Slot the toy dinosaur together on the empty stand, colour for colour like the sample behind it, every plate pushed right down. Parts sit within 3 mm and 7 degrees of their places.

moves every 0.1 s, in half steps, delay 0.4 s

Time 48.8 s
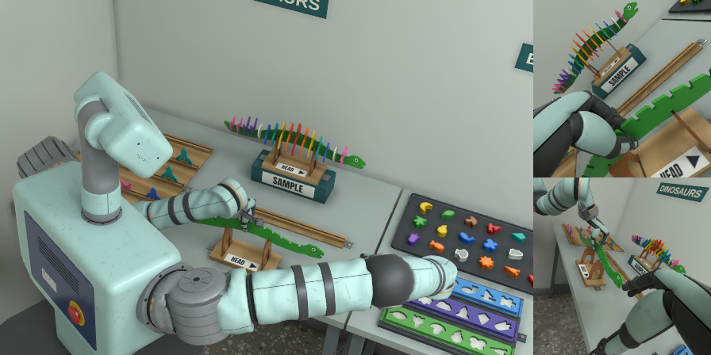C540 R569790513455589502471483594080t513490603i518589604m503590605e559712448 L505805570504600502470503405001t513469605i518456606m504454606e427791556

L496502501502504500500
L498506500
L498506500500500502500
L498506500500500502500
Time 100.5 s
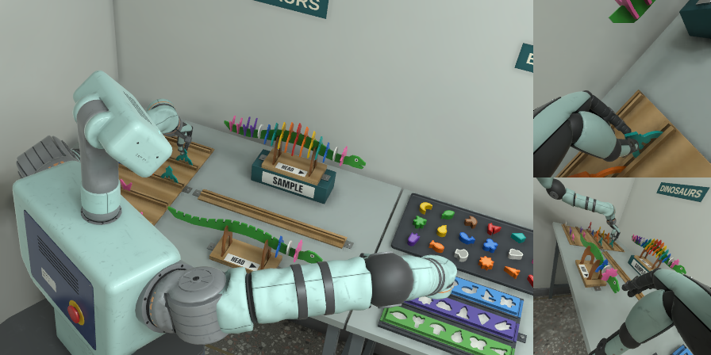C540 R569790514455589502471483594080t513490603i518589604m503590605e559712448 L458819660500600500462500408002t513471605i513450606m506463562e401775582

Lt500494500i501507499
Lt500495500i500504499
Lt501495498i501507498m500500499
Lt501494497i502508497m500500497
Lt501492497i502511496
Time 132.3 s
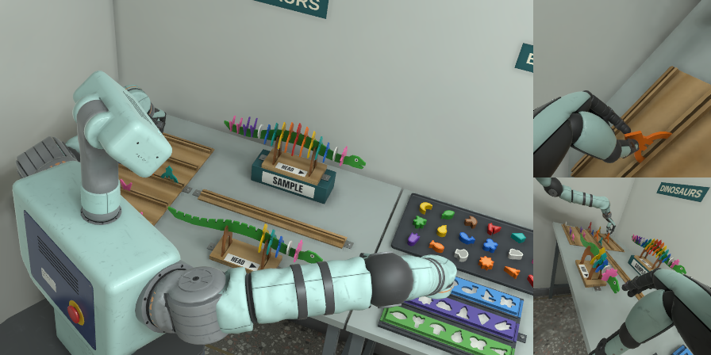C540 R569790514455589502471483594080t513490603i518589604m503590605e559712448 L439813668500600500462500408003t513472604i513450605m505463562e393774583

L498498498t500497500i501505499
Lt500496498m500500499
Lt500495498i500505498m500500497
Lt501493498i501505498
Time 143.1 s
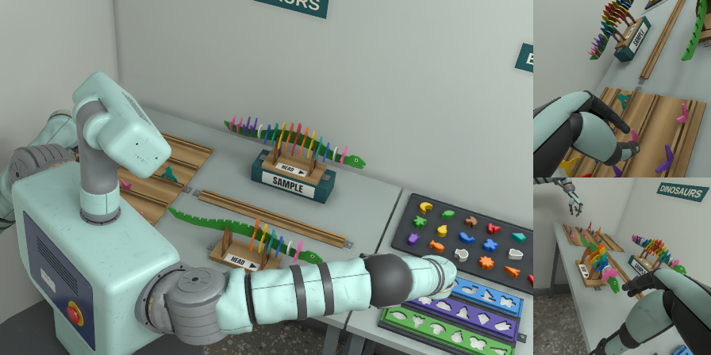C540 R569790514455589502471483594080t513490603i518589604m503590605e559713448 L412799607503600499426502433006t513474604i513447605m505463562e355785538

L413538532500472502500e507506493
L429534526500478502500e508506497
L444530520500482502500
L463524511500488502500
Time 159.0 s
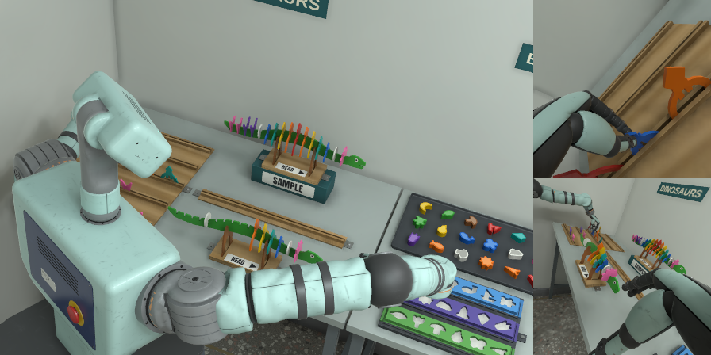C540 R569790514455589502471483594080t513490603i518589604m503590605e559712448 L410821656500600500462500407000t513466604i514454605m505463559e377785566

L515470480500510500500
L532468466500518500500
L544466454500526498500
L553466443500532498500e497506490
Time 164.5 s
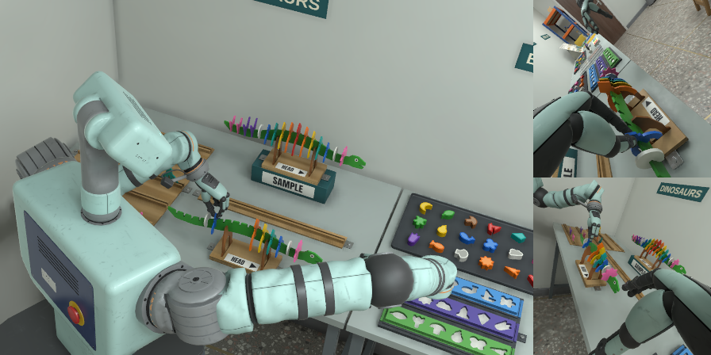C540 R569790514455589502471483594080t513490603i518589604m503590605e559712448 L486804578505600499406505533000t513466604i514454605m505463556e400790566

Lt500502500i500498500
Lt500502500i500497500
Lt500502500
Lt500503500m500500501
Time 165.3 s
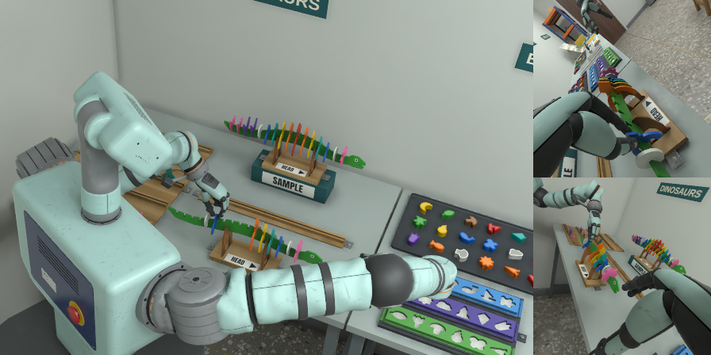C540 R569790514455589502471483594080t513490603i518589604m503590605e559712448 L486804578505600499406505533000t513470605i514451605m505463556e400790566

L488452518500488500500m500500502
L482456529500478500500t500503500i500497500e492484519
L473466540498470502500e483490512
L468478549498464502500e479492507
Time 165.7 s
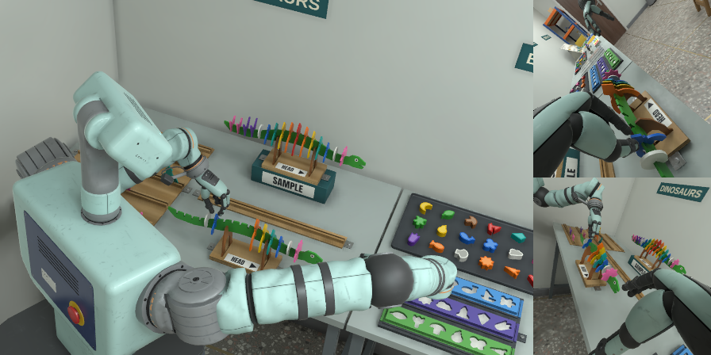C540 R569790514455589502471483594080t513490603i518589604m503590605e559712448 L485800579505600499406505533002t513471604i513450605m505463561e400789568

L467488553500462500500
L466496551500462500500
L466502551500462502500
L469504553500462502500e487504492
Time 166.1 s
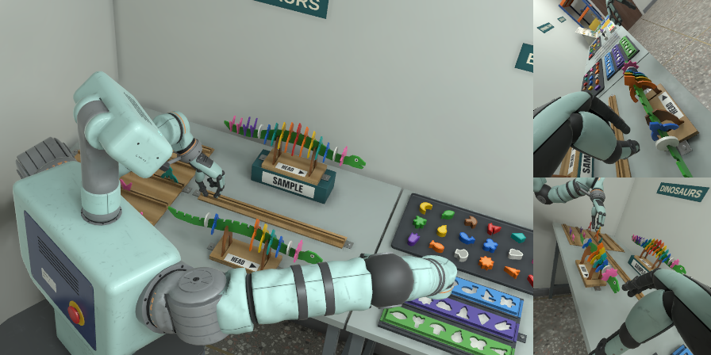C540 R569790514455589502471483594080t513490603i518589604m503590605e559712448 L481792586504600500401504515006t513474604i513448605m505463562e397785572

L469508553500462500500
L468512551500462500500
L468514551500462502500
L468514551500462502500
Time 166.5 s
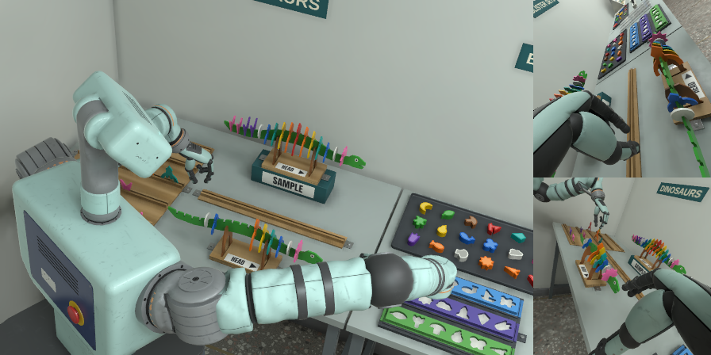C540 R569790514455589502471483594080t513490603i518589604m503590605e559712448 L474792598503600500401503485007t513474605i513447605m505463562e391784572

L466516551500462502500e500510488
L466518551500462502500
L468520551500462502500
L468522551500464500500
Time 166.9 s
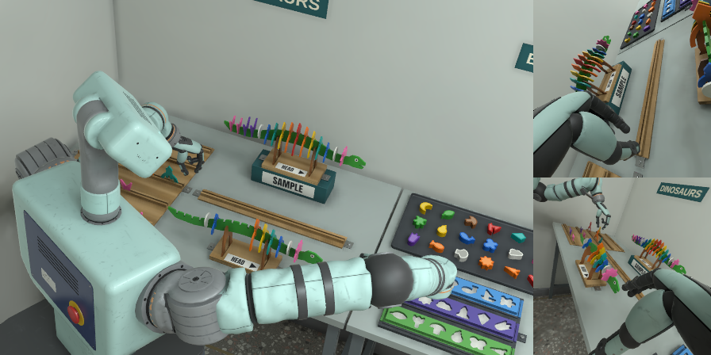C540 R569790514455589502471483594080t513490603i518589604m503590605e559712448 L467795610503600500410502457007t513474605i513447605m505463562e388785570

L468522551500462500500
L468524551502462502500
L468526551502462502500
L472524548500466502500
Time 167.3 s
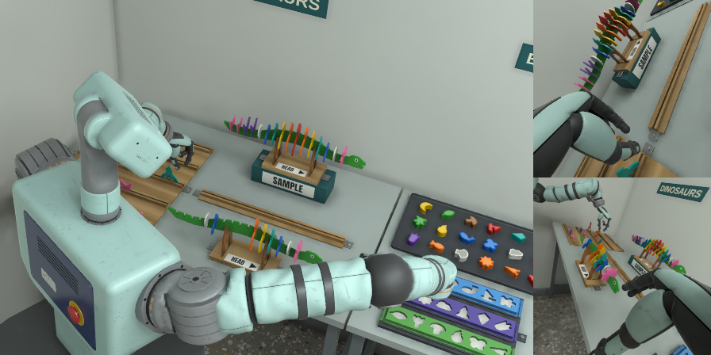C540 R569790514455589502471483594080t513490603i518589604m503590605e559712448 L460800622502600499426501433007t513474605i513447605m505463562e388787567

L477524539500470502500
L481524527500478502500
L488520516502488500500
L495512507502494500500
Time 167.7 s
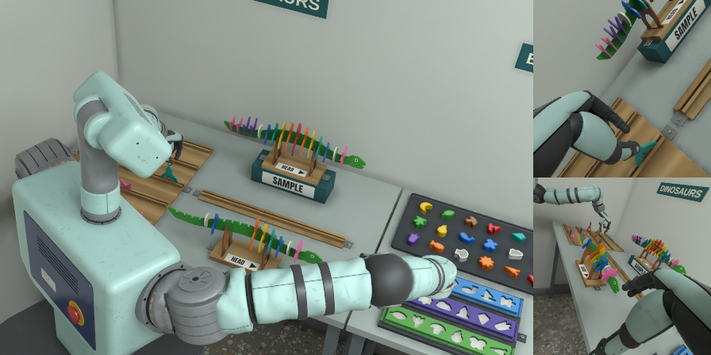C540 R569790514455589502471483594080t513490603i518589604m503590605e559712448 L453806634501600500449500414007t513474605i513447605m505463562e389788567

hold
L500498498
hold
hold
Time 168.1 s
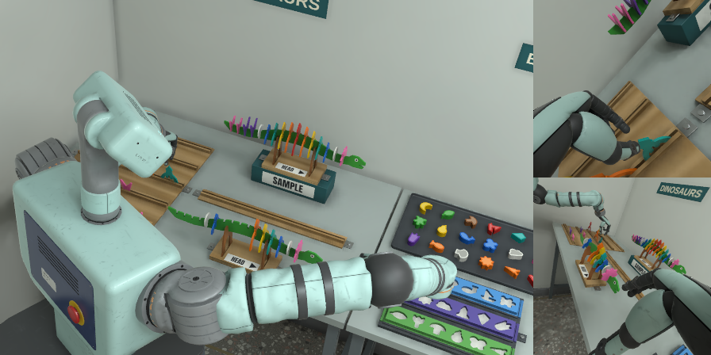C540 R569790514455589502471483594080t513490603i518589604m503590605e559712448 L449812639501600500461500408007t513474605i513447605m505463562e391788566

hold
L500502498
L500510498t500497500i500503500
L500518498t500496499i500503499
L499522496t500494499i500505499m500500498
L497518496t500499500i500501500m500500501
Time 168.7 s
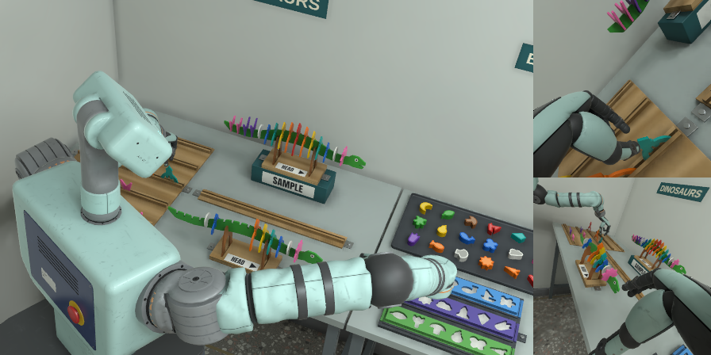C540 R569790514455589502471483594080t513490603i518589604m503590605e559712448 L450812639500600500462500408007t513474605i513447605m505463562e391788566

L498514498t500497499i500504499m500500499
Lt500501501i500500501m500500501
L500500498500502500500t500498500i500502500
Lt500502501i500498501
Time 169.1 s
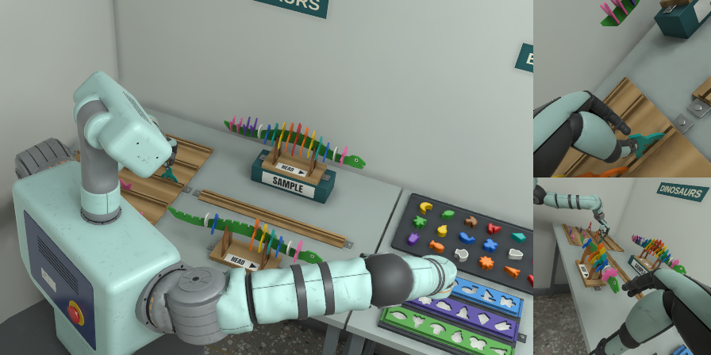C540 R569790514455589502471483594080t513490603i518589604m503590605e559712448 L450817639500600500462500408001t513470604i513451605m505463561e391789565

Lt500497499i500503499
Lt500499500i500501500
Lt500496500i500504500
hold
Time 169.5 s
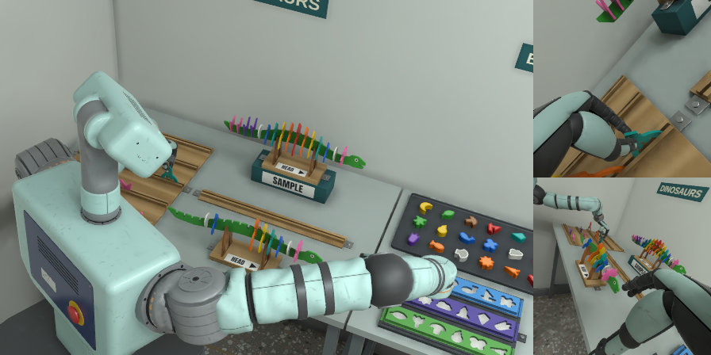C540 R569790514455589502471483594080t513490603i518589604m503590605e559712448 L450819639500600500461500408000t513470604i513452605m506464562e390789565

Lt500496500i501504500
Lt500498499i500503499
Lt501496498i501505498m500500498
Lm500500497
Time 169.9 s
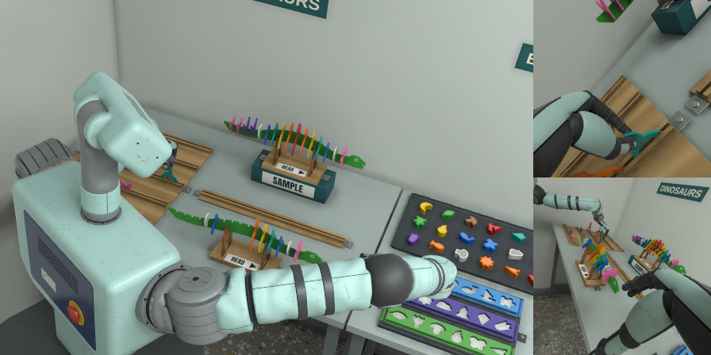C540 R569790514455589502471483594080t513490603i518589604m503590605e559712448 L450819639500600500461500408000t513468604i513453606m506464562e390789565

Lt500493498i501506498
Lm500500497
Lm500500497
hold
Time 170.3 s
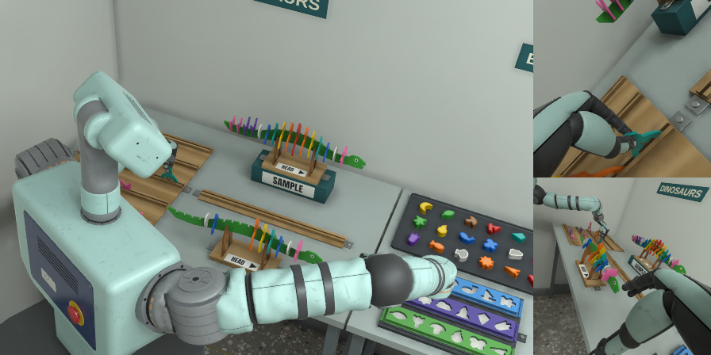C540 R569790514455589502471483594080t513490603i518589604m503590605e559712448 L450819639500600500461500408000t513468604i514455605m506463561e390789565

hold
L500482500
L500468498
L503464490500504500500
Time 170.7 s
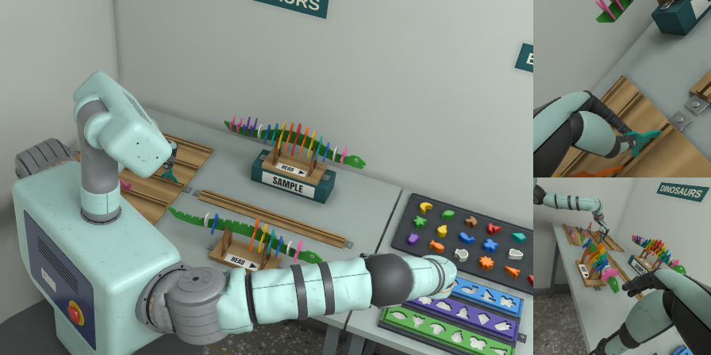C540 R569790514455589502471483594080t513490603i518589604m503590605e559712448 L450819639500600500461500408000t513467604i514454605m506463557e390789565

L510464481500512500500
L518460469500522500500
L527454458500530500500
L530454450500536500500
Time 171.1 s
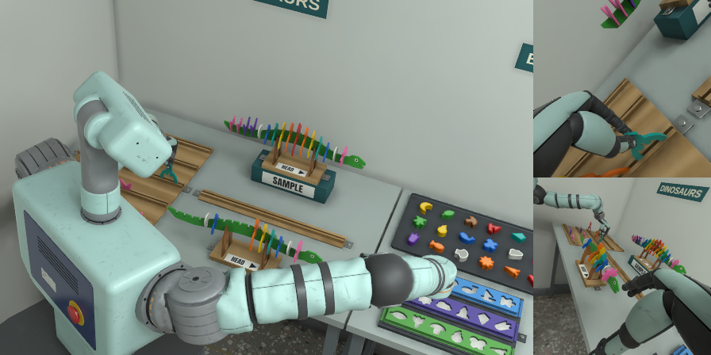C540 R569790514455589502471483594080t513490603i518589604m503590605e559712448 L450815639500600500460500408000t512467604i514454606m506463557e390789565

L531456445500538500500
L533458445498538500500
L535460445498538500500
L535464445500538498500t502495498m500500499e510494511
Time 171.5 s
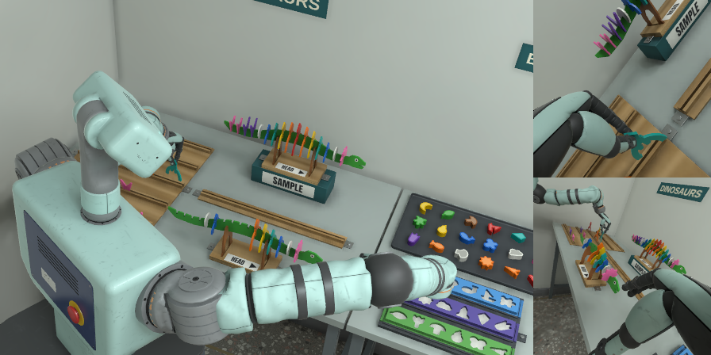C540 R569790514455589502471483594080t513490603i518589604m503590605e559712448 L455806631500600500444500417000t512467604i514454606m506463557e390788566

L533464445500538498500e514494512
L533464445498540500500e514490516
L533468445498540500500
L535470447498538498500
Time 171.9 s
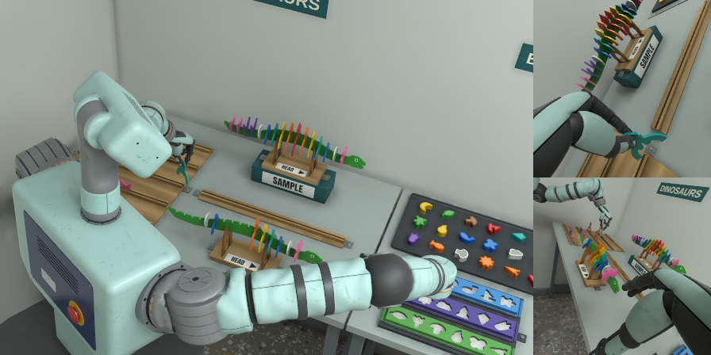C540 R569790514455589502471483594080t513490603i518589604m503590605e559712448 L462797619500600501423500437000t512467604i514454606m506463557e389786569

L533472447500538500500
L533474445500538500500
L533478445498538498500e528492514
L535480445498540498500e534494512
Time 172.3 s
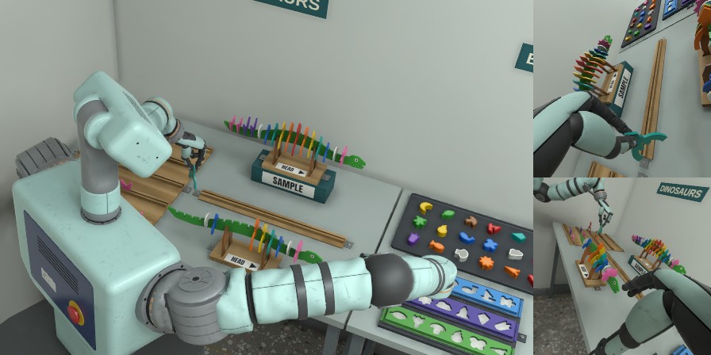C540 R569790514455589502471483594080t513490603i518589604m503590605e559712448 L470790607500600500407500462000t513467604i514455605m506463556e392784572

L535482445500538500500e536492511
L533488445500538500500e535494507
L533496445498538498500e537498503
L531506447498536500500e536504497
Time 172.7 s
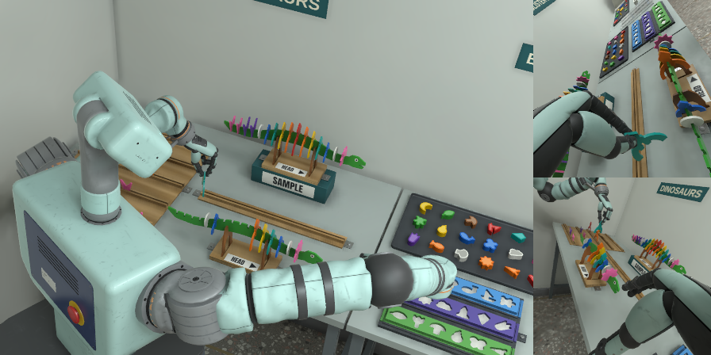C540 R569790514455589502471483594080t513490603i518589604m503590605e559712448 L478786596500600500400500491000t513467604i514455605m506463556e396782576

L528516452500534500500
L521528463500526498500
L515536474498518498500
L506534485500510500500
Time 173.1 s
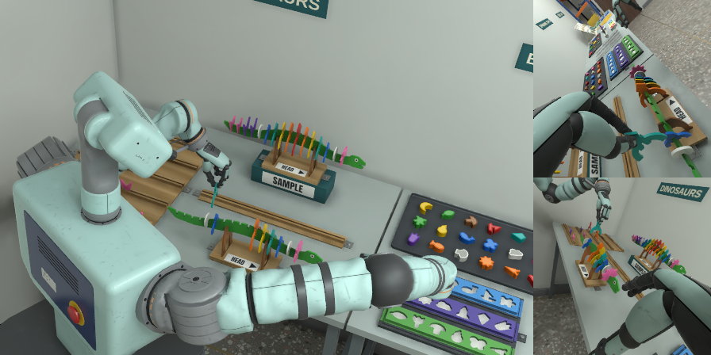C540 R569790514455589502471483594080t513490603i518589604m503590605e559712448 L486785584500600500402500520000t513467604i514455605m506463556e403780577

L501524494500504500500
L498512498
hold
hold
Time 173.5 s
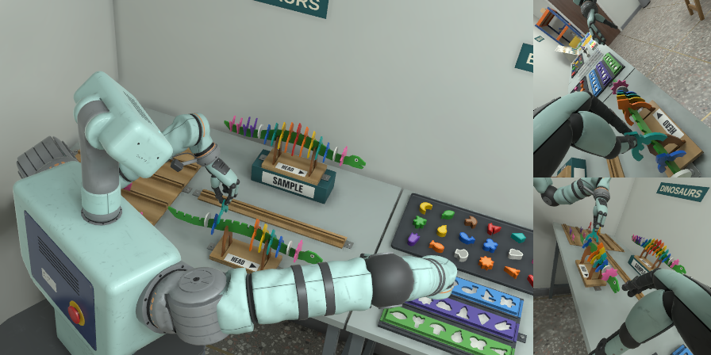C540 R569790514455589502471483594080t513490603i518589604m503590605e559712448 L491792576500600500407500538000t513467604i514455605m506463556e408783574

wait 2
L498500498497496492500e500514482
L498504498494492487500
L498510498
L498514498
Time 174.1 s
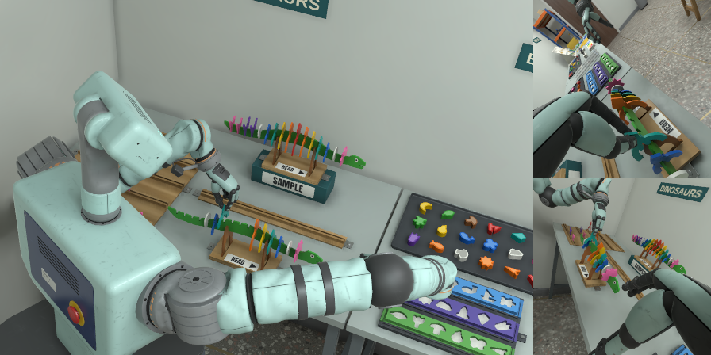C540 R569790514455589502471483594080t513490603i518589604m503590605e559712448 L491794576500600500408501538000t513467604i514455605m506463556e408785572

L498514498
L498512500
L498508500
L498504498
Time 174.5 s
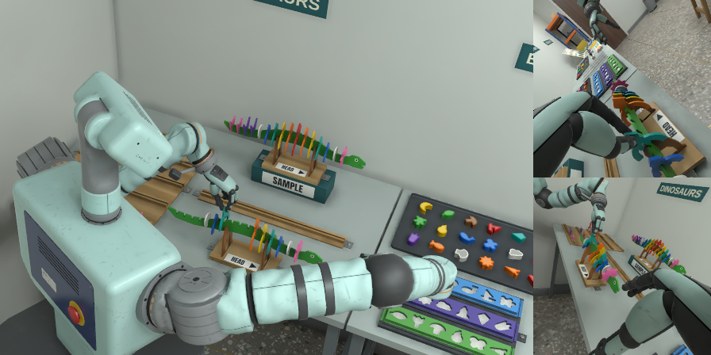C540 R569790513455589502471483594080t513490603i518589604m503590605e559712448 L491796576506600497407507535000t513467604i514455605m506463556e407788568

hold
hold
hold
hold
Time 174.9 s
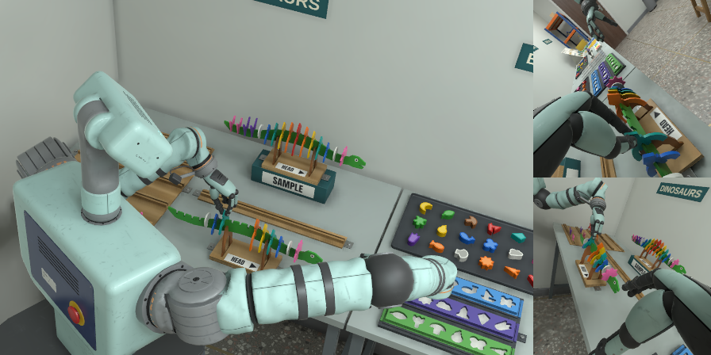C540 R569790514455589502471483594080t513490603i518589604m503590605e559712448 L491799576506600497407507535000t513467604i514455605m506463556e406790566

hold
L496500501500500498500
L496504503
L496504501498500498500
L498502500
hold
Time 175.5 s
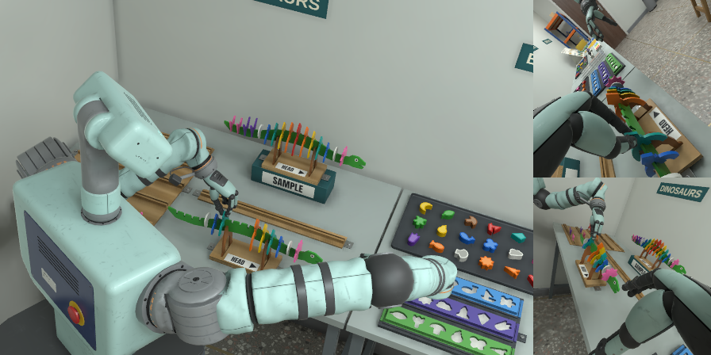C540 R569790514455589502471483594080t513490603i518589604m503590605e559712448 L491800576506600497407507535000t513467604i514455605m506463556e406790566

hold
L498496498
hold
hold
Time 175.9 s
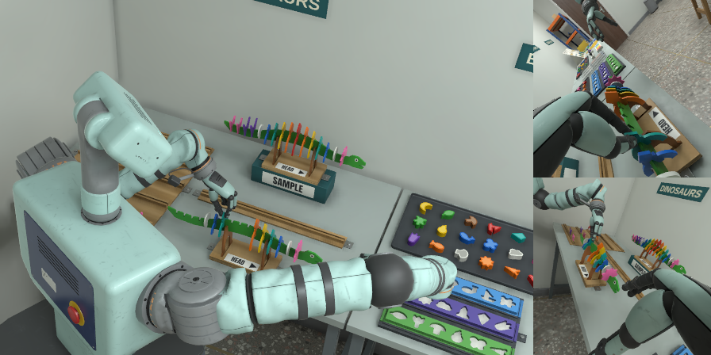C540 R569790514455589502471483594080t513490603i518589604m503590605e559712448 L491801576507600496407508535000t513467604i514455605m506463556e406790565

Lt500496499i501505498
Lt500499500i500502500
Lt500501500i500499500
Lt500501500i500498500
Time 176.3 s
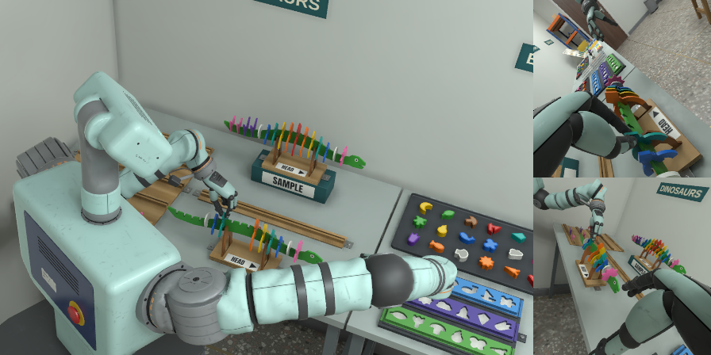C540 R569790514455589502471483594080t513490603i518589604m503590605e559712448 L491801576507600496407508535000t513467604i514455605m506463556e406790565

Lt500502500
Lt500502500i499497500
Lt500502500
Li499497500m500500502
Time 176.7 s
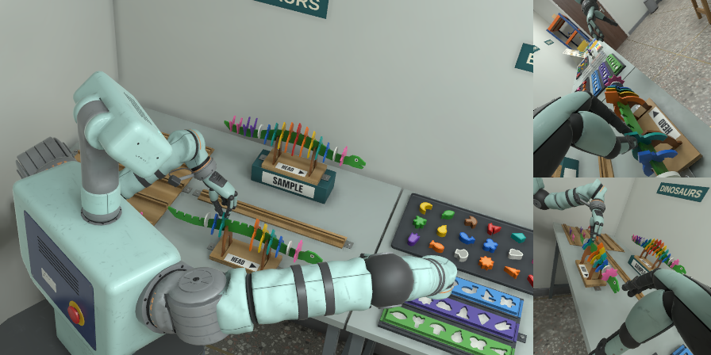C540 R569790514455589502471483594080t513490603i518589604m503590605e559712448 L491801576507600496407508535000t513468604i514454606m506463556e406790565

Lt500501500i500498500m500500504
Lt500501500m500500504
L498496498m500500504
L498484498t500501500m500500502
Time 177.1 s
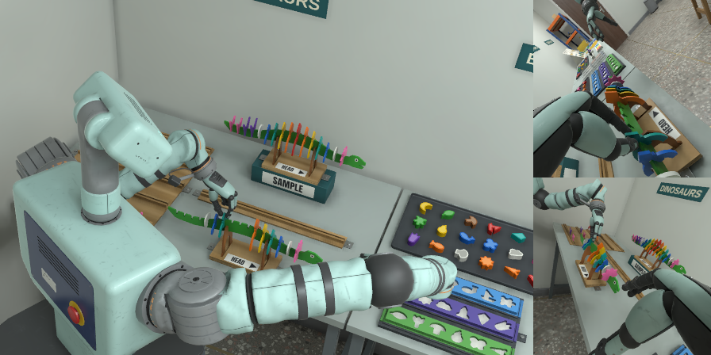C540 R569790514455589502471483594080t513490603i518589604m503590605e559712448 L491801576507600496407508535000t513470604i513451606m506463556e406790565

L498470500m500500502e508492513
L494468503e508490513
L491472507500496500500t500503500i499498500
L479480523500490500500
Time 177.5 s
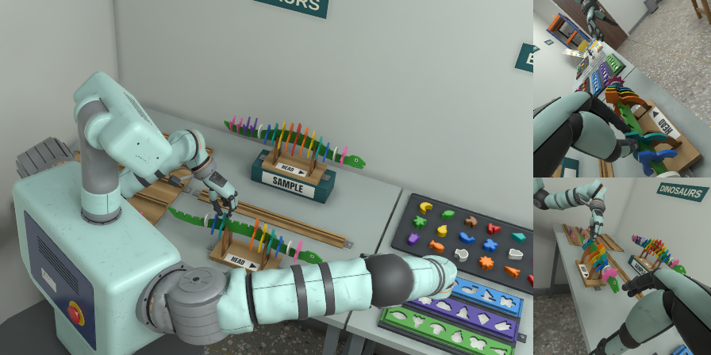C540 R569790514455589502471483594080t513490603i518589604m503590605e559712448 L491801576507600496407508535002t512471604i513450606m506464560e406790565

L467490539500484500500
L453498553500478502500i500499500
L440502566500474502500e458498500
L433504573500470502500e457500494
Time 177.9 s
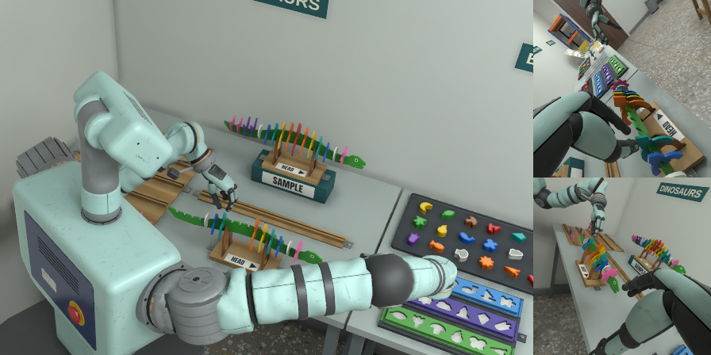C540 R569790514455589502471483594080t513490603i518589604m503590605e559712448 L490795577507600496406508534003t512472604i513449606m506464562e406788568

L432506578500468502500i500499500e457498496
L430508580500466502500e459496497
L430508580498466502500e465496497
L430506580500468502500e471494498
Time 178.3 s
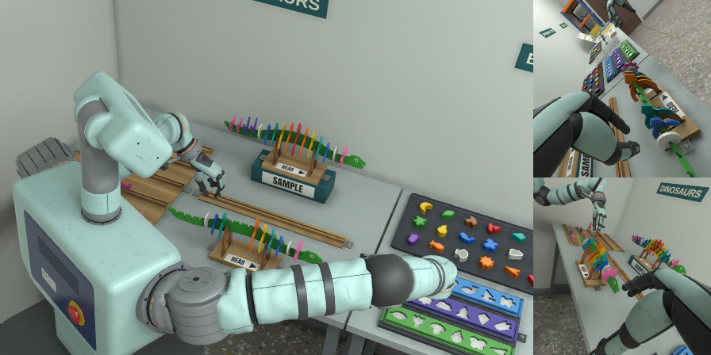C540 R569790514455589502471483594080t513490603i518589604m503590605e559712448 L480794589507600497402507518006t512474604i513448606m506463562e397787569

L432508580500468502500e476492499
L432508580501466504500e480492503
L432508578501466504500e484492504
L432510578500466502500e489492506
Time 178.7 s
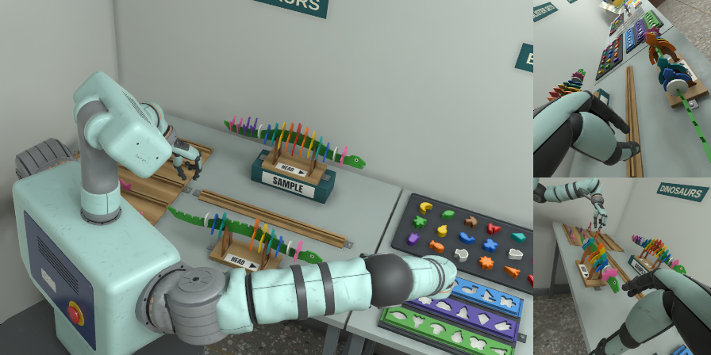C540 R569790514455589502471483594080t513490603i518589604m503590605e559712448 L465796607506600498400506493007t512475604i513447606m506463562e388787568

L432510580500468502500e493490509
L430508580503468504500e498488512
L432508580503466504500e500488516
L432510580500466502500e503484520
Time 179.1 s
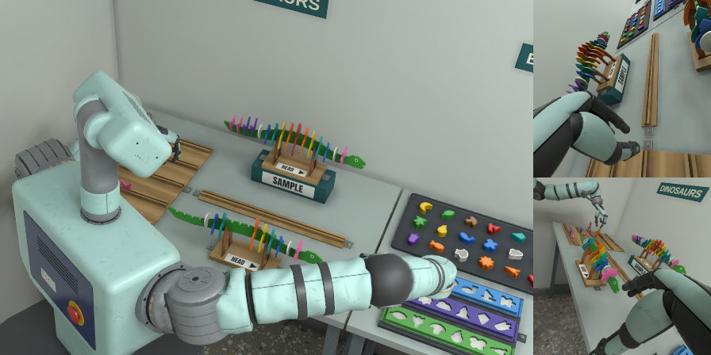C540 R569790514455589502471483594080t513490603i518589604m503590605e559712448 L450799625505600498405504468007t512475604i513447606m506463562e383785568

L432510580500466502500e505482524
L432510580501466504500e508478527
L432510580501468504500e510474531
L434508579503468504500e513468535
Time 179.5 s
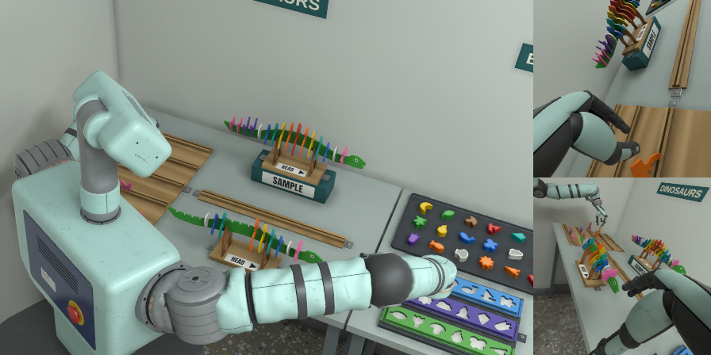C540 R569790514455589502471483594080t513490603i518589604m503590605e559712448 L432802645504600499418503443007t512475604i513447606m506463562e381781572

L436510577503466504500e515462536
L439510571502468502500e519458540
L442510566502472502500
L453508555501476504500
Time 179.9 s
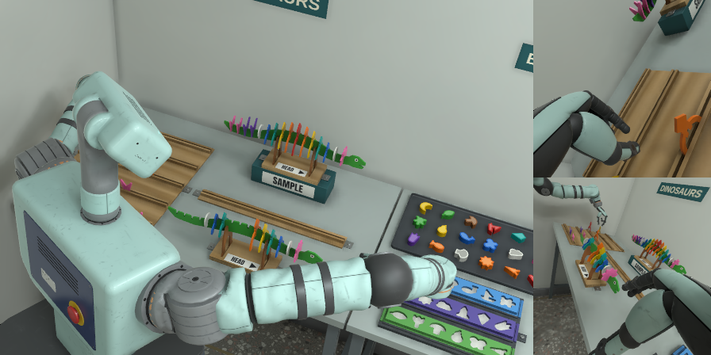C540 R569790514455589502471483594080t513490603i518589604m503590605e559712448 L419804661503600499432501426007t512475604i513447606m506463562e382777577

L465508543501482504500
L476506529502488502500
L484504516502492502500
L493500505
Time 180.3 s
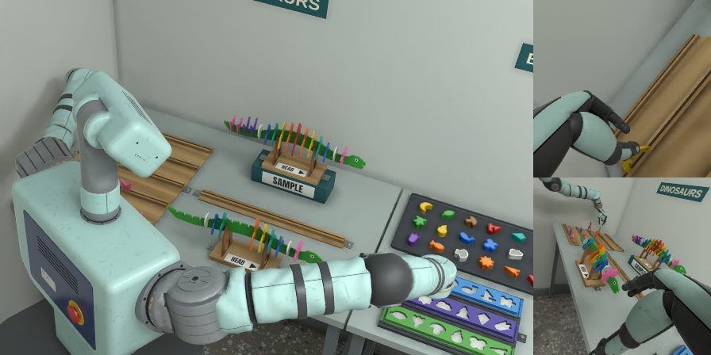C540 R569790514455589502471483594080t513490603i518589604m503590605e559712448 L405807677502600499451501413007t512475604i513447606m506463562e386767586

L498498498500498502500
L502496498
hold
hold
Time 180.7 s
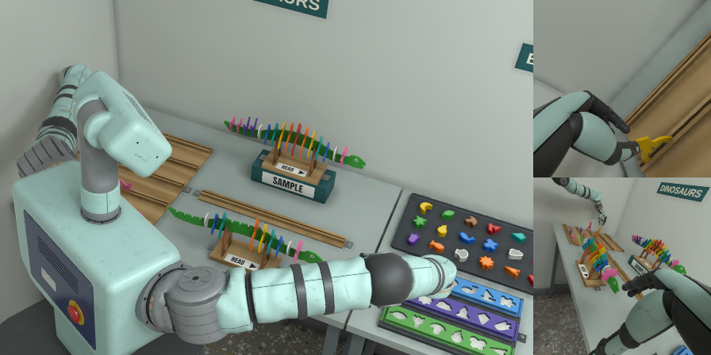C540 R569790514455589502471483594080t513490603i518589604m503590605e559712448 L399810685501600500461500408007t512475604i513447606m506463562e390758592

hold
hold
hold
L499494494
